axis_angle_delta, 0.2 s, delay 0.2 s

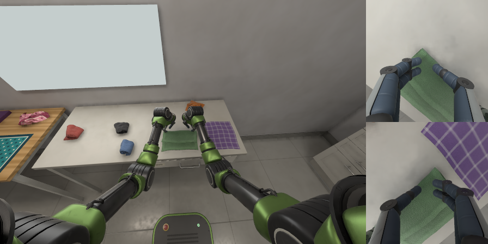R 698 -90 860, 9 -19 -98, -63 -77 9, 22, tips 0 -20 146, 12 19 147, -12 19 146. L 700 80 860, 9 19 -98, 62 -78 -9, 22, tips 0 20 145, 12 -19 147, -12 -19 147. Base. Head -3 49. Camera 114 -4 1600, 66 -3 -75, -5 -100 0

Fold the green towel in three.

right position: 0.1 -0.6 0.1; rotation: 0.24 0.29 -0.92 19.9; gripper: 2.3; thumb: 0.0 -0.1 0.0; index: 0.0 0.1 0.0; middle: 0.0 0.0 0.0
left position: 0.1 0.6 0.0; rotation: -0.24 0.29 0.93 19.7; gripper: 2.3; thumb: 0.0 0.1 0.0; index: 0.0 -0.1 0.0; middle: 0.0 -0.1 0.0
base: 0.0 0.0 0.0
head: -0.1 0.1
